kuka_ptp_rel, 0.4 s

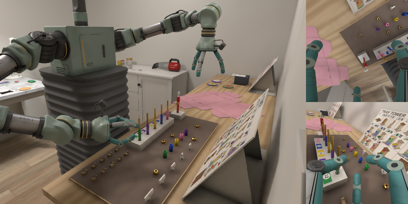R joints 56 68 -100 122 -95 -20 -91, 433 -148 929, 55 82 -19, 76 -58 -29, 43, tips 0 -30 146, 26 15 147, -25 14 146. L joints 110 35 -102 80 -111 113 -84, 564 234 1096, 0 0 -100, 0 -100 0, 142, tips 0 82 147, 71 -41 147, -71 -41 147. Torso joints 386. Base. Camera 846 -640 1274, -51 78 -35, 84 54 0

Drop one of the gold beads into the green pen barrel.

R: PTP_REL {A1 10.03, A2 -0.84, A3 -8.90, A4 4.27, A5 44.14, A6 -5.40, A7 -28.49}
R: GRIP(43.6)
L: PTP_REL {A1 0.00, A2 -0.03, A3 -0.01, A4 -0.07, A5 0.01, A6 0.01, A7 -0.05}
